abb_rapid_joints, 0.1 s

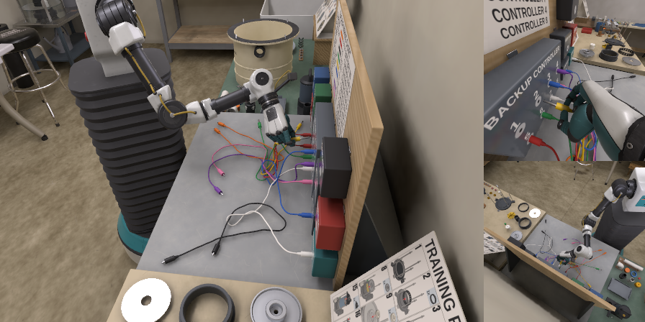R joints 15 30 88 -18 -92 122, 460 -556 924, 48 -25 -84, -46 -89 0, 1, tips 17 37 105, 18 60 107, 7 45 62, -10 43 55, -22 42 50. Torso joints 379. Base. Camera 49 -1338 1583, 22 74 -64, 95 -32 -5
MoveAbsJ [14.8,29.5,88.5,-18.0,-91.8,121.6], vmax, fine, tool0;
g_MoveTo 0.8;
Set_thumb [17.4,37.1,105.1];
Set_index [18.1,60.3,107.0];
Set_middle [6.5,45.5,62.4];
Set_ring [-10.3,43.5,55.0];
Set_little [-21.9,41.9,50.2];
Set_torso [379.4];
Set_base [0.0,0.0,0.0];

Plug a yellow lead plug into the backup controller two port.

MoveAbsJ [15.3,29.4,88.0,-18.0,-92.2,121.3], vmax, fine, tool0;
g_MoveTo 0.0;
Set_thumb [17.9,44.8,101.1];
Set_index [19.2,52.8,103.0];
Set_middle [6.6,45.2,61.8];
Set_ring [-10.5,43.4,55.0];
Set_little [-21.5,41.8,50.3];
Set_base [0.0,-0.1,0.0];
